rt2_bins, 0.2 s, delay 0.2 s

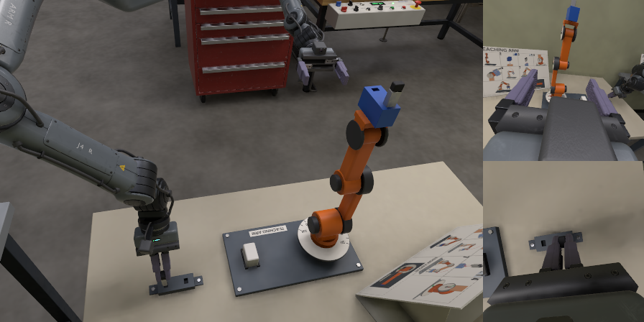R 404 -378 785, 35 -29 -89, -63 -78 0, 11. L 466 182 1086, 68 -73 0, -73 -68 0, 94. Base. Camera 748 -575 1558, -40 57 -72, 79 61 5

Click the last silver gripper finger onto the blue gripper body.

0 137 142 161 129 127 147 255 128 128 128 128 128 128 0 128 128 128
